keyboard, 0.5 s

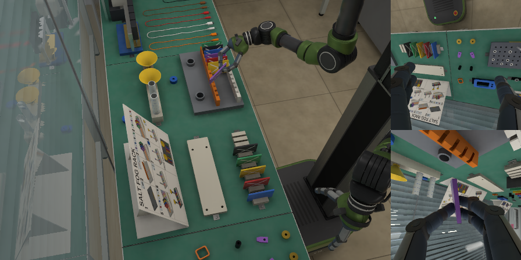R 115 1109 1075, -58 51 -63, 79 20 -57, 0, tips 0 -8 144, 12 9 146, -12 9 146. L 355 927 343, -18 96 22, 5 23 -97, 126, tips 0 75 145, 12 -74 147, -12 -74 147. Base. Camera 1299, 0 83 56, 100 0 0

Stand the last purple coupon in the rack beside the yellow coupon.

R> d25 f14 w26 k25 e22 j2 index 0 -2 -1
